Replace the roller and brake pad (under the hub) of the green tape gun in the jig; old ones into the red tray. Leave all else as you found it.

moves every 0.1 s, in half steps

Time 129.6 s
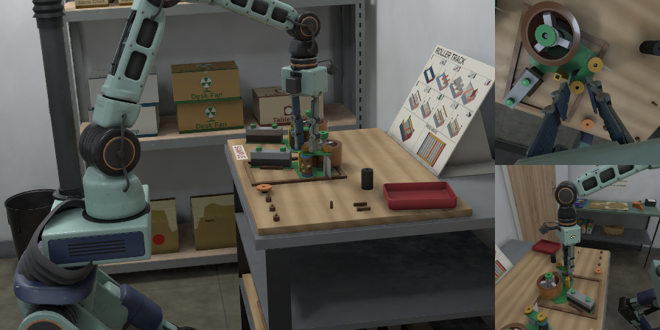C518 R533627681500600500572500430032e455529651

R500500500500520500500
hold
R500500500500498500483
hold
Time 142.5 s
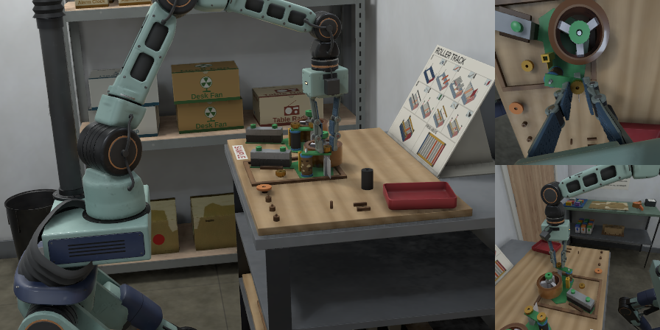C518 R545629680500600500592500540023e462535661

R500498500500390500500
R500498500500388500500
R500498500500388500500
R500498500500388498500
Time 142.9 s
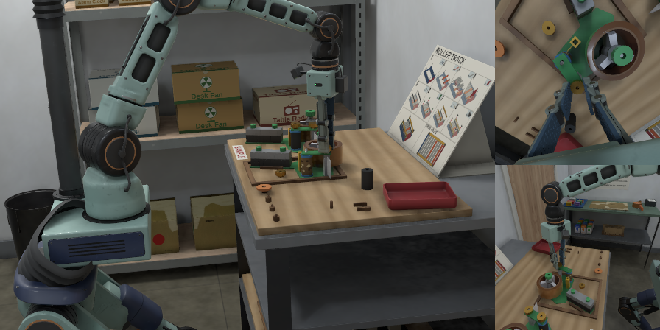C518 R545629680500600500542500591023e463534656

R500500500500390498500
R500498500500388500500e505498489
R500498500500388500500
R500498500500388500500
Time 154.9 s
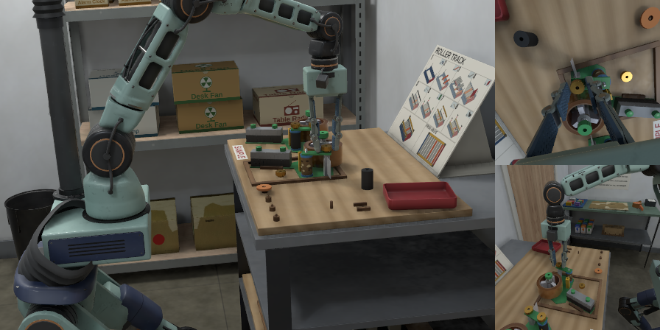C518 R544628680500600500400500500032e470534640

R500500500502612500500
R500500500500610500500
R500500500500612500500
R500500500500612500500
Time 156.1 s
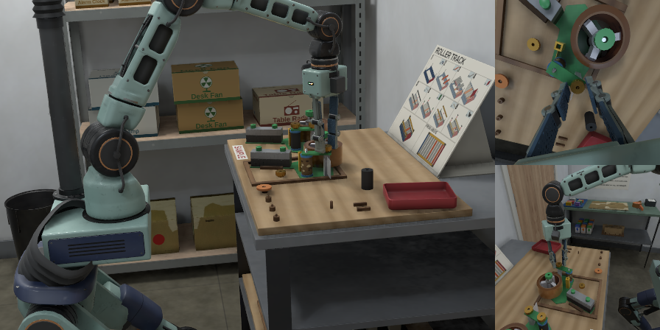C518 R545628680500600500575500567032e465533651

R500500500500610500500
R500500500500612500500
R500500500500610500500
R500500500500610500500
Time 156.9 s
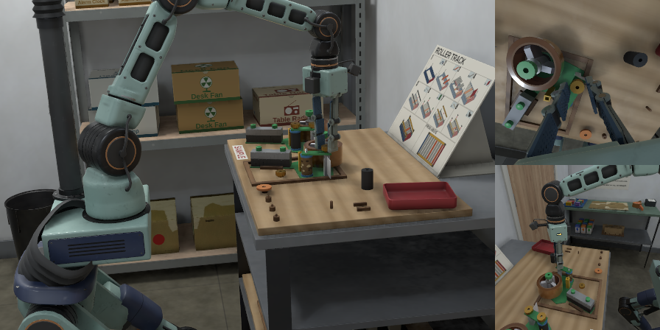C518 R545628680500600500559500419032e462534658

hold
R500500500500500500483
hold
hold
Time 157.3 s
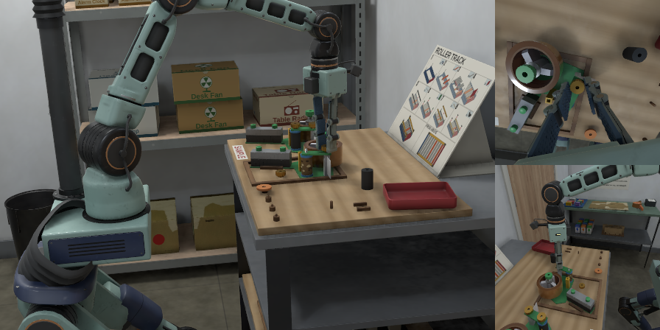C518 R544628680500600500555500417023e462534658

hold
hold
hold
R500500500500498500500
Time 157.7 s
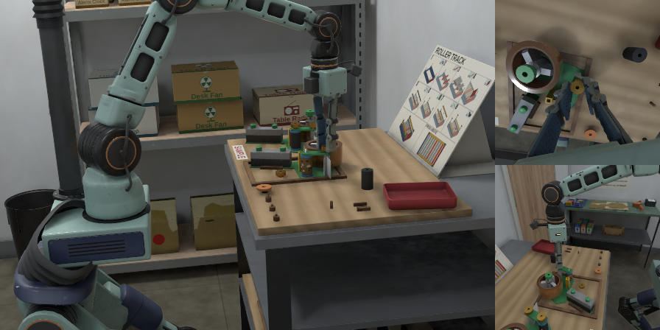C518 R544628680500600500556500417023e462534658

R500500500500466500500
R500500500498422500500
R500500500498396500500
R500500500500390500500
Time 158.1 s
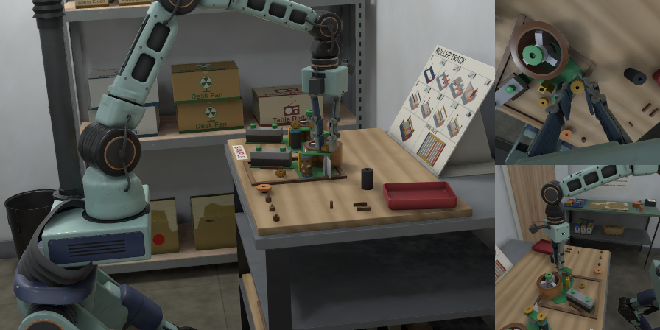C518 R545628680500600500588500453023e463534656

R500500500500388500500
R500500500500388500500
R500500500500390500500
R500500500500390500500
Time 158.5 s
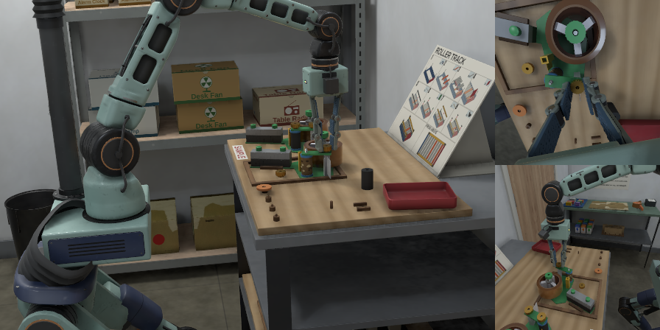C518 R545628680500600500594500533023e465533652

R500500500500388500500
R500500500500390500500
R500500500500390498500
R500500500500388498500
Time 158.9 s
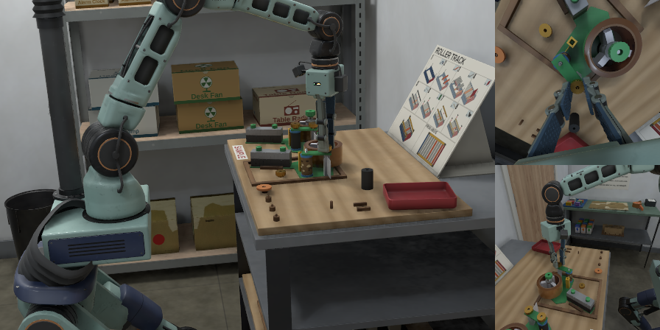C518 R545628680500600500539500592023e466533648

R500500500500388500500
R500500500498388500500
R500500500498390500500e509502477
R500500500500388500500
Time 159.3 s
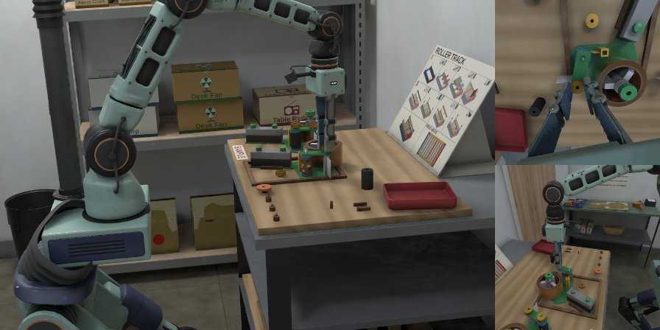C518 R545628680500600500457500590023e468533644

R500500500500388500500
R500500500498390500500
R500500500498390500500
R500500500500388500500
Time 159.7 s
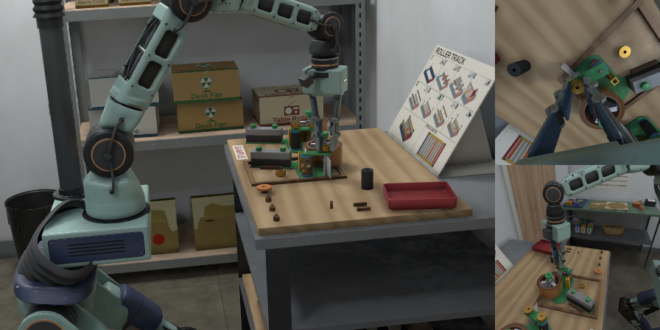C518 R545628680500600500404500529023e470534640

R500500500500388500500
R500500500500390498500
R500500500500390500500
R500500500500390500500
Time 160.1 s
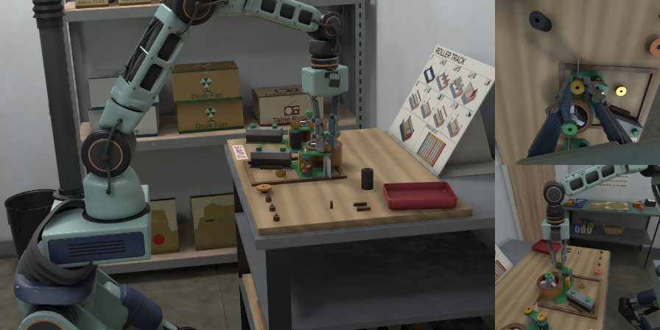C518 R544628680500600500414500448023e472535636

R500500500500388500500
R500500500500390500500
R500500500500390500500
R500500500500388500500
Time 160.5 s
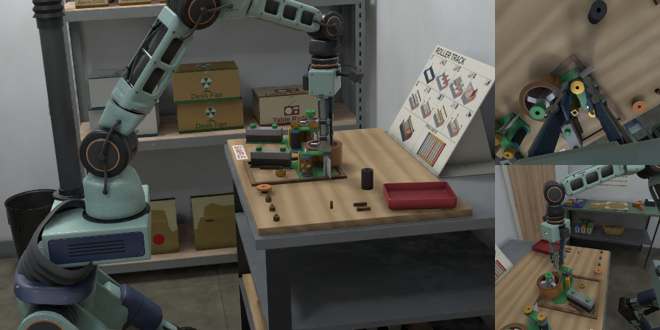C518 R544628680500600500471500404023e474536632

R500500500500390500500
R500500500500392498500
R500500500500422498500
R500500500500466500500
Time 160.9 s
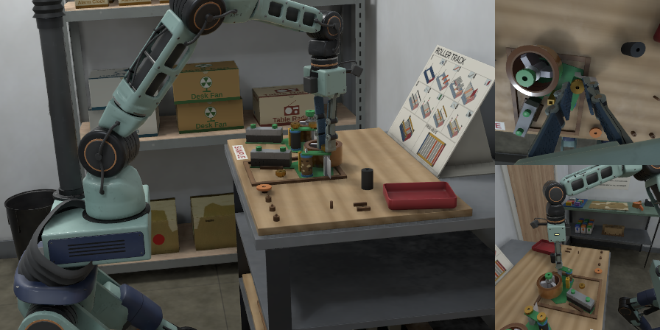C518 R544628680500600500552500415023e476538627

hold
hold
R500500500500500500510
R500500500500500500509
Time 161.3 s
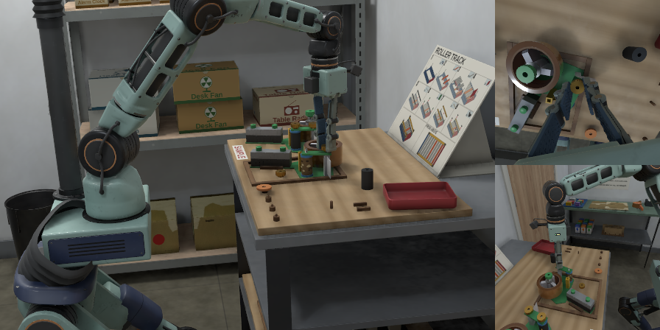C518 R544628680500600500555500417023e476538627

hold
hold
R500500500500514500500
R500500500500556500500
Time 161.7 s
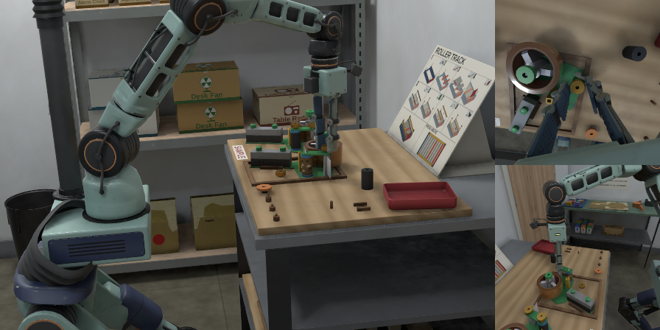C518 R545628680500600500552500414032e476538627

R500500500500594500500
R500500500500610500500
R500500500500612500500
R500500502500610500500
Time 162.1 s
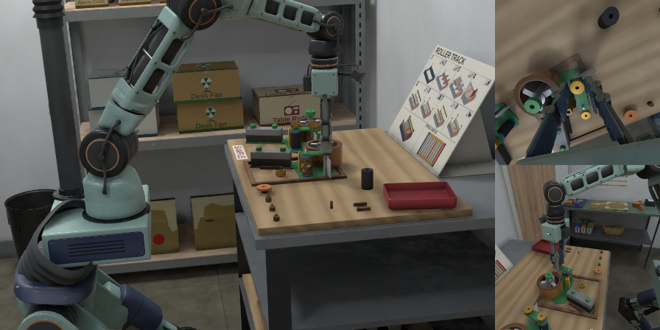C518 R544628680500600500489500401032e473536632

R500500500500610500500
R500500500500610500500
R500500500500612500500
R500500500500612500500
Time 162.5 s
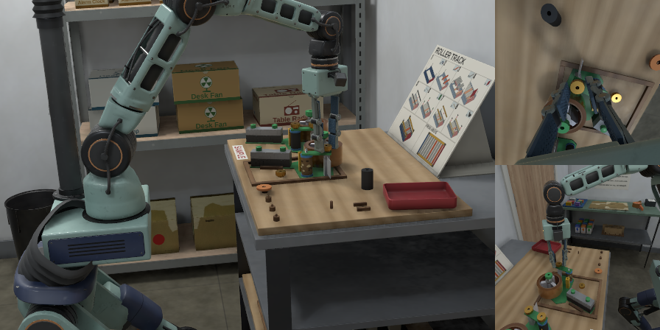C518 R545628680500600500413500450032e471535637

R500500500502612500500
R500498500502610500500
R500500500500610500500
R500500500500610500500
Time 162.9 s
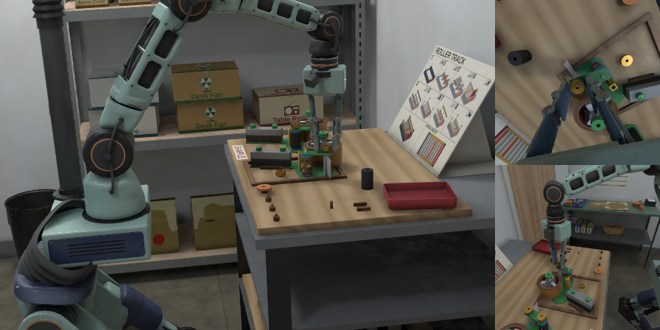C518 R545628680500600500402500522032e469534641

R500500500500610500500
R500500500500610500500
R500500500500610500500
R500500500502610500500
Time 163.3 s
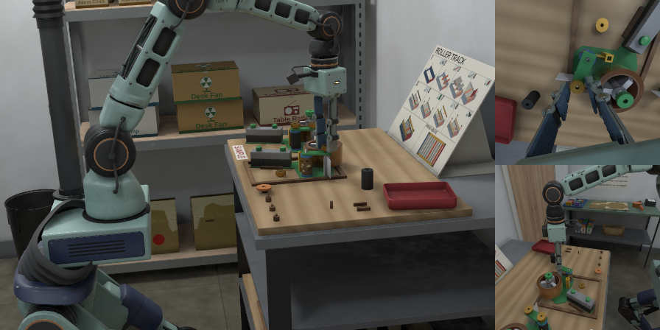C518 R545628680500600500450500587032e467533645

R500500500502612500500
R500500500500612500500
R500500500500612502500
R500500500502612500500
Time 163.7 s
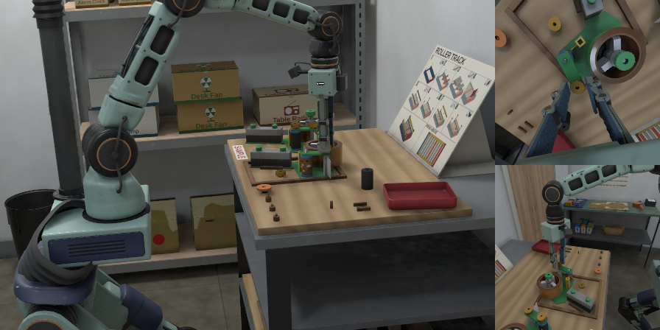C518 R544628680500600500540500592032e466533648

R500500498500612500500
R498498500500610500500
R500500500500612500500
R500500500500612500500
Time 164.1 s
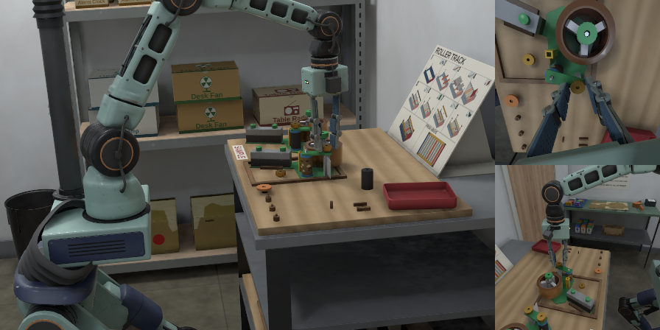C518 R544628680500600500591500541032e464533652

R500500500502612500500
R500500500500612500500
R500500500500610500500
R500502502500610500500
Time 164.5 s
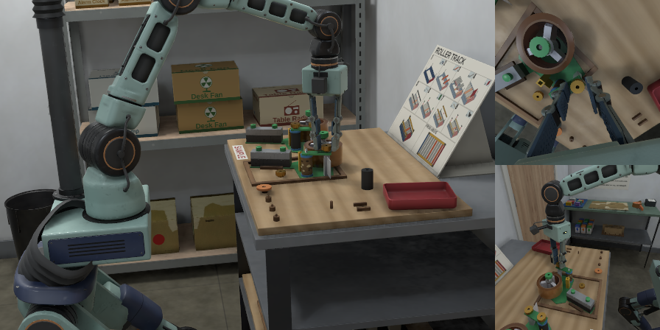C518 R544628680500600500587500450032e463534656

R500500500500598500500
R500500500500556500500
hold
hold
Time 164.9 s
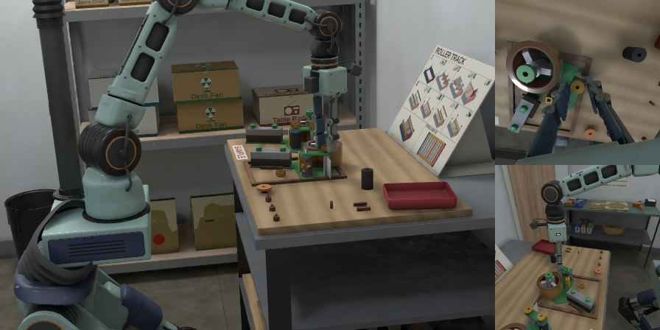C518 R544628680500600500555500417032e462534658

R500500500500498500483
hold
R500500500500500500500
hold
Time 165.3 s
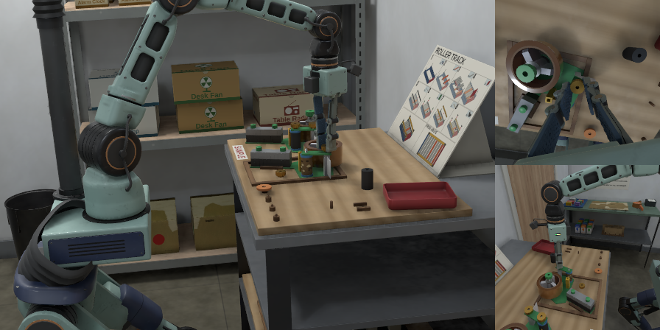C518 R544628680500600500556500417023e462534658

hold
hold
R500500500500486500500
R500500500500444500500
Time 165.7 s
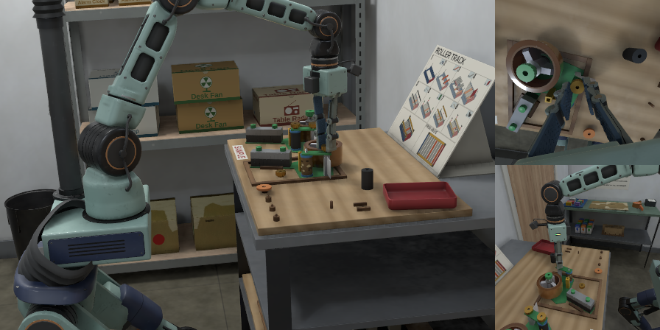C518 R544628680500600500559500419023e462534658

R500500500500408500500
R500500500500392500500
R500500500500388500500
R500500500500390500500
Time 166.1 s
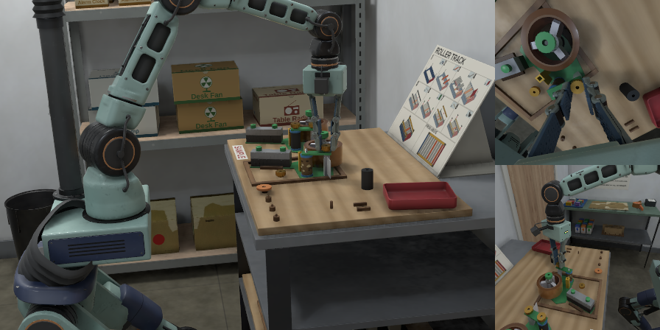C518 R545628680500600500598500482023e464534654

R500500500500388500500
R500500500500388500500
R500500500500390498500
R500500500500388498500
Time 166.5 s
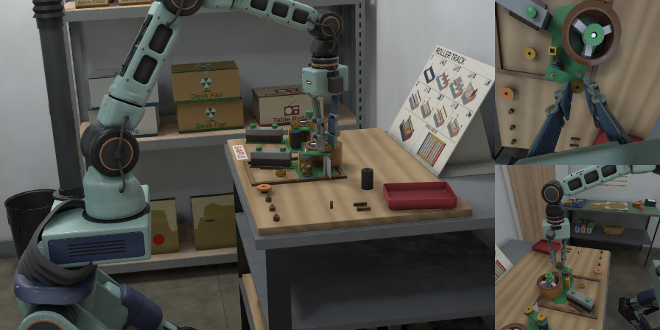C518 R545628680500600500580500560023e465533651

R500500500500386500500
R500500500500390500500
R500500500500388500500
R500500500498388500500
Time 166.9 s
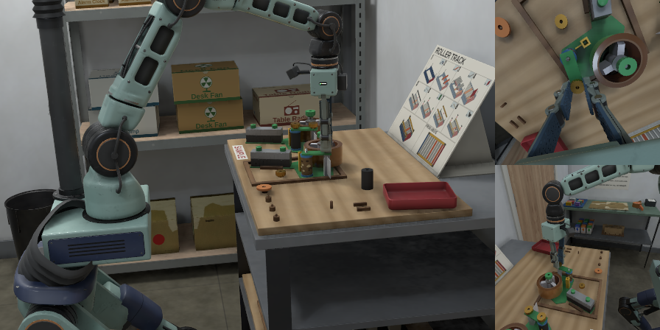C518 R545628680500600500508500600023e466533647

R500500500498388500500e509500477
R500500500500388500500
R500500500500390500500
R500500500498388500500
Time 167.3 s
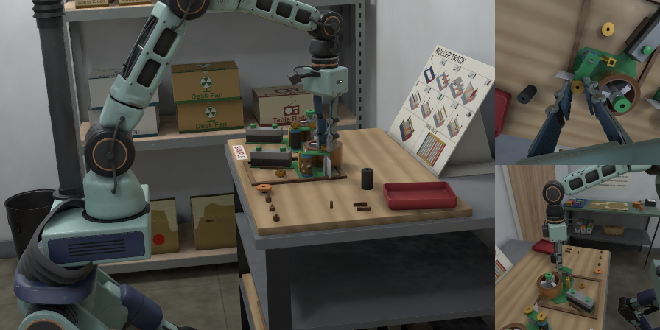C518 R545628680500600500431500572023e468534642

R500500500500390500500
R500500500500388498500
R500500500500388498500
R500500500500388500500
